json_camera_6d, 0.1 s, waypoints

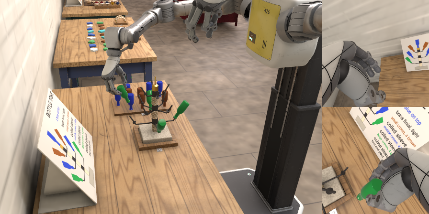R -176 -79 1390, 38 76 53, -63 63 -45, 25, tips 15 29 134, 25 71 135, 6 71 135, -12 47 60. L 109 -196 841, -12 80 59, 79 -29 55, 39, tips 14 -23 134, 26 -78 136, 7 -78 136, -11 -43 71. Base. Camera 1577, 1 -88 -48
{"right": {"position": [-0.176, -0.079, 1.390], "rotation": [0.675, 0.161, -0.720, -0.631, 0.633, -0.449], "gripper": 0.025, "thumb": [0.015, 0.029, 0.134], "index": [0.025, 0.071, 0.135], "middle": [0.006, 0.071, 0.135], "ring": [-0.012, 0.047, 0.060]}, "left": {"position": [0.109, -0.196, 0.841], "rotation": [-0.604, -0.531, 0.594, 0.788, -0.287, 0.545], "gripper": 0.039, "thumb": [0.014, -0.023, 0.134], "index": [0.026, -0.078, 0.136], "middle": [0.007, -0.078, 0.136], "ring": [-0.011, -0.043, 0.071]}, "base": [0.000, 0.000, 0.000]}

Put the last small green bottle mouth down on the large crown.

{"right": {"position": [-0.184, -0.041, 1.326], "rotation": [0.626, 0.155, -0.764, -0.635, 0.671, -0.384], "gripper": 0.011, "thumb": [0.014, 0.041, 0.131], "index": [0.024, 0.065, 0.134], "middle": [0.006, 0.066, 0.134], "ring": [-0.011, 0.046, 0.060]}, "left": {"position": [0.109, -0.196, 0.841], "rotation": [-0.604, -0.532, 0.593, 0.788, -0.287, 0.545], "gripper": 0.040, "thumb": [0.014, -0.022, 0.134], "index": [0.025, -0.079, 0.136], "middle": [0.007, -0.078, 0.135], "ring": [-0.011, -0.044, 0.071]}, "base": [0.000, 0.000, 0.000]}
